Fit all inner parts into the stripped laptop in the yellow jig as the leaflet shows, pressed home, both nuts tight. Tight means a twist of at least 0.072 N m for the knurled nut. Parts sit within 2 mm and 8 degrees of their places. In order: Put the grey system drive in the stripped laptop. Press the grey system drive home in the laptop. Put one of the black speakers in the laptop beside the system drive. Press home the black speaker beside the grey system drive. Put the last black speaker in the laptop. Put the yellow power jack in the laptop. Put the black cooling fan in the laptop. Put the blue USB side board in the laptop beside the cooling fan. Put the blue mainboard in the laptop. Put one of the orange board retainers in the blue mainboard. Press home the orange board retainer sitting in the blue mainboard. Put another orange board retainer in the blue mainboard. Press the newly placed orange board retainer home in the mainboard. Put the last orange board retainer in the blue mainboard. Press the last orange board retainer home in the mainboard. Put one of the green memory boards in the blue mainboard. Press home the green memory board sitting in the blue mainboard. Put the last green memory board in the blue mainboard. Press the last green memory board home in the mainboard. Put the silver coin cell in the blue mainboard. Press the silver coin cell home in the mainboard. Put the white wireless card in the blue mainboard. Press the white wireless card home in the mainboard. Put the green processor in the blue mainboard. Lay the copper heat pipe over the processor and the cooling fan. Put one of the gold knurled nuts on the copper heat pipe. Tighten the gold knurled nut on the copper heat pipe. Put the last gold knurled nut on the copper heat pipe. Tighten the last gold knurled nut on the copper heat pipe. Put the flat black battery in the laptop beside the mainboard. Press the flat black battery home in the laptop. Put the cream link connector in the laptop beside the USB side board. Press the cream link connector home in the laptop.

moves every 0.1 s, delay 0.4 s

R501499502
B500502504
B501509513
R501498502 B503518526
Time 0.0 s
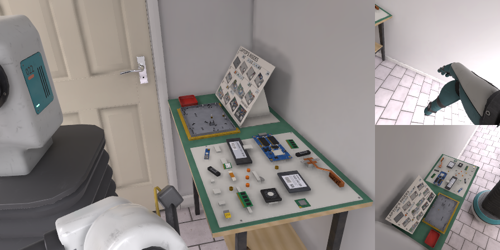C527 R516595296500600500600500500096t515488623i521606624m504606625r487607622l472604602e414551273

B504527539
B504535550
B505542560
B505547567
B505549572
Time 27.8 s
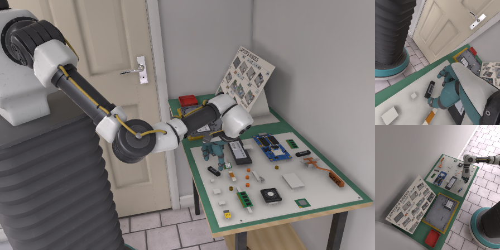C527 R515645467500600500442500582041t515509624i515585626m506543575r490540566l479539559e462588413

R499510500
R498506501
R498502501
R499500500
hold
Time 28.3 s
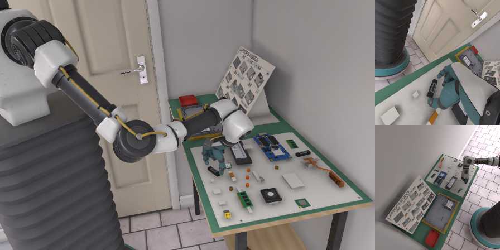C527 R515651467500600500442500582041t515509624i515585626m506543575r490540566l479539559e461590417

Rt500505500i500490500
hold
Rt500505500i500496500
Rt500502500i500499500
Rt501508499i501493499m500500498r500500499l500500499
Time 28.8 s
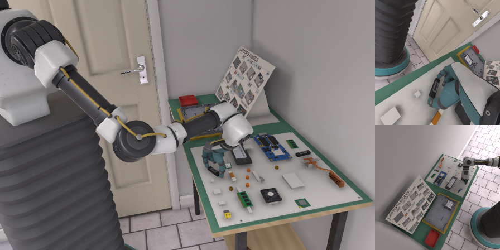C527 R515653467500600500442500582041t515509624i515585626m506543575r490540566l479539559e461591417

Rt501513499i501486498m500500497r500500497l500500497
Rt501514499i502485498m500500497
Rt500515499i501484498m500500497r500500497
Rt500516498m500500497r500500497l501501498
Rm500500497l501501498
Rt501516498m500500497r500500497l501501498
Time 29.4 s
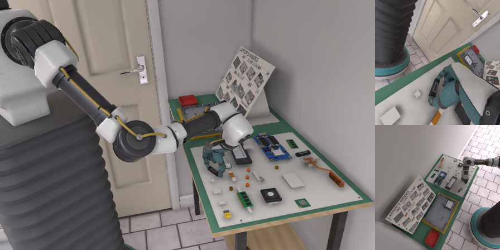C527 R515653467500600500442500582033t515513624i515579625m506543572r490540564l479539557e461591417

Rm500500497r500500497l500500498
hold
Rm501500497r500501497l500500498
hold
hold
R499491501m500501498r499501499l500501499
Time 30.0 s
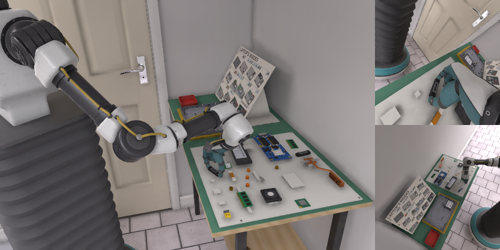C527 R515653467500600500442500582033t515513624i515579625m506543567r490540559l479540554e461591417

R499483501
R498474505
R496469513500502500500m500501499r500502499l500501499
R493474529500505500500
R489484545500507500500
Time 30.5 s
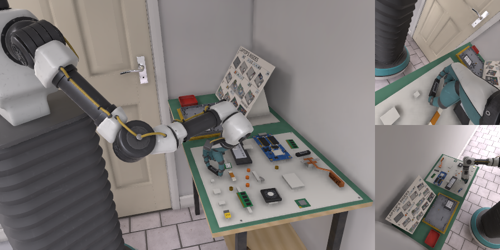C527 R515649467500600500442500582034t515513624i515579625m507544563r490541557l478541552e461590416

R487492557500509500500
R487496563500510500500
R486498565500510500500
R486499565500511500500
R486499564500511500500
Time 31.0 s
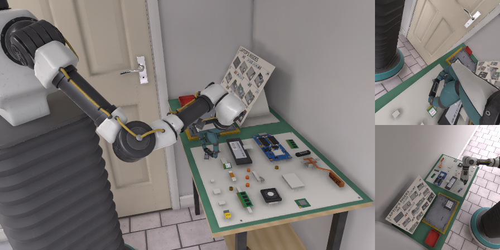C527 R511639485500600500450500587034t515513624i515579625m507545562r490543556l478542551e459593423

R486498563500510499500
R486498562500510499500
R487499556500510499500
R489502548500508499500
R491506536500506499500
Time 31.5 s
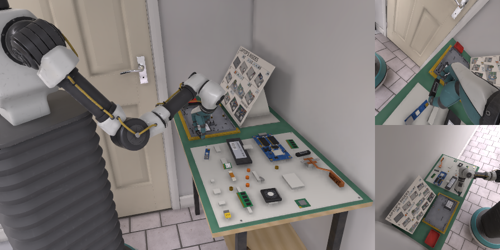C527 R503639519499600500468500595034t515513624i515579625m507545562r490543556l478542551e449600453

R494513522
R496518510501502500500
R498516504
R498512501
R499505500
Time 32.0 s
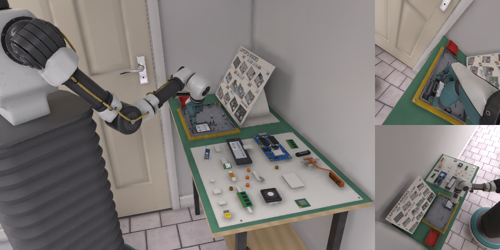C527 R497643542500600499481501598034t515513624i515579625m507545562r490543556l478542551e442598472

hold
hold
hold
hold
hold
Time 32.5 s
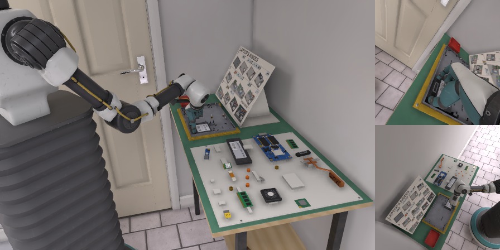C527 R497649543499600500482500598034t515513624i515579625m507545562r490543556l478542551e442598472

hold
R498500500499501499500
R497502499499502499500
R497503499
R499502500500501499500
R499501500
Rt500511499i502488499
Rt500504500i501496500
Rt500499500i500501500
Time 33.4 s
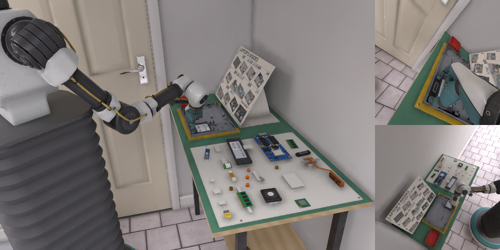C527 R497650542500600499483501599034t515513624i515579625m507545562r490543556l478542551e441598472

Rt500497500i499503500
Rt500496500i499503500
Ri500502500
hold
Rt501496500
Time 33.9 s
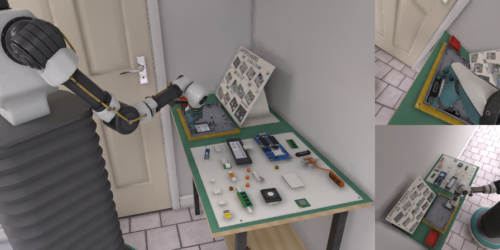C527 R497651542501600499484501599036t514512625i515581626m507545562r490543556l478542551e440598472

hold
Rt501495500
Rt501494500
hold
Rt501493500
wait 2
R499494499t502492500
R499490499t502492499
R499488499t501493499
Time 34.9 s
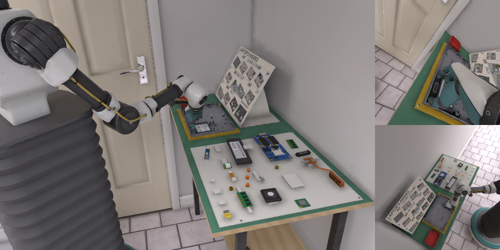C527 R497651543501600499484501599038t514511625i515583626m507545562r490543556l478542551e440598472

R499489499t499502500i500495500m499498512r500497510l501497509
R500492500500500501500t499512501i500489500
Rt499513501i500489500
Rt500511500i501494500
Rt500509500i500495500
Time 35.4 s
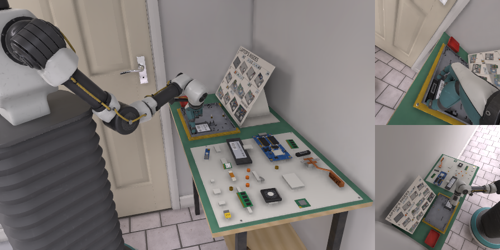C527 R497647542501600499484501599044t516504624i515582626m507544564r490542558l478541552e440599472

Rt500509500
Rt500501499i500493499m500501500
Rt500504499i500498499
R499499500i500499500
R499501500t500503500
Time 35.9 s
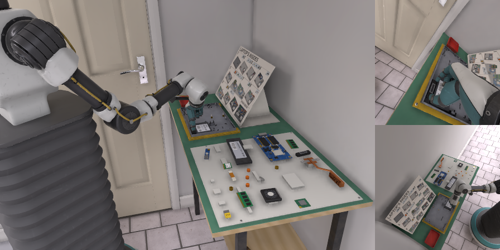C527 R497646542500600499484501599021t515521625i515571626m506543574r490540566l479539560e441598472

R499503500
R499505500
R499505500
R499503500
R498502499500500500500
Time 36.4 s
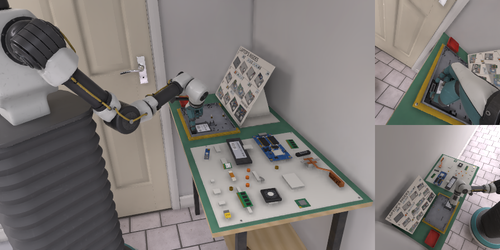C527 R497647542500600499484501599017t515525624i515569626m506544574r490540566l479539560e441598472

R498502498
hold
R498502497499501500500i500501500
hold
R499502498499499500500
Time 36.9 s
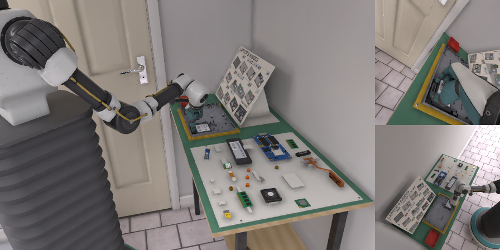C527 R497648542500600500484500599016t515525624i515568626m506544574r490540566l479539560e441598472

R499502499499498500500
R499502499499501500500i499500499
R499501500499503500500
R498501500i499500500
R497501500500499500500t500501500
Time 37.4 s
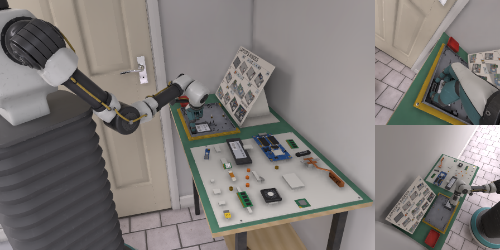C527 R497648542500600500483500599017t515525624i515569625m506544574r490540566l479539560e441598472

R496501500500497500500t500506499i501495499m500500499r500500499l500500499
Rt501512498i502489498m500500497r500500497l500500497
R497501499499501500500t501513497i502488497l501500497
R498501498500503500500t501507498i501493498m500500497r500500497
Rt499489502i498509502m500500502r500500502l500500502
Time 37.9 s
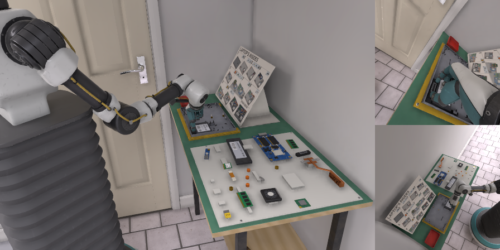C527 R497648542500600500484500599016t515526624i515569625m506544574r490540566l479539560e441598472

R499499499500499500500t499481503i498514503r500500502l500500502
R500496501t499479503i498514503
R500495502t499484501i499511501m500500502r500500502l500500501
R499492502500499500500t500495500i500507500
R498490501t500503500i500501500r500500501
